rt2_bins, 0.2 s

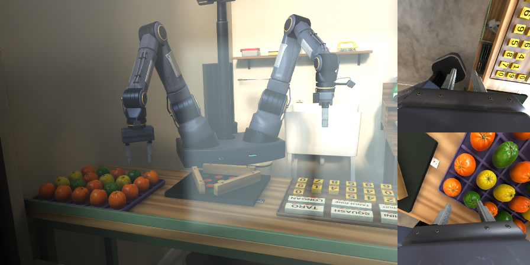R 327 -415 94, 0 0 -100, 9 -100 0, 61. L 375 281 182, 0 0 -100, 88 -47 0, 36. Base. Camera 1615 -421 443, -97 17 -20, 18 98 -5

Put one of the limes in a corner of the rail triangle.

0 126 114 121 129 129 129 113 128 128 128 128 128 128 171 128 128 128
